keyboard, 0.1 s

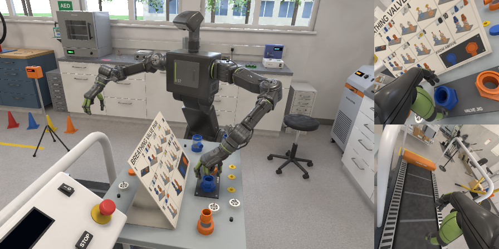R -487 511 1239, 2 100 -3, -62 -1 -78, 64, tips 15 7 124, 24 86 126, 6 86 125, -10 41 66, -22 39 59. L 107 616 825, 2 100 2, 99 -2 10, 64, tips 15 -8 124, 24 -86 126, 6 -86 125, -10 -40 61, -22 -39 57. Base. Camera 692, 1 43 90, 100 -3 0

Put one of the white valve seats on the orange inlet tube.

R> x1 L> little 0 0 1
